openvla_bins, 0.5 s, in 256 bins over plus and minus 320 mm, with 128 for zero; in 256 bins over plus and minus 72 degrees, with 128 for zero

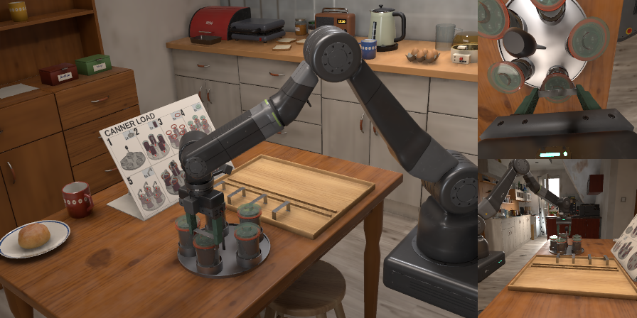R -82 183 1268, 7 91 40, 76 21 -61, 74. Base. Camera 1536, -8 -91 -40

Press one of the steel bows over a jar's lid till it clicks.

127 124 127 128 128 128 148 128 128 128
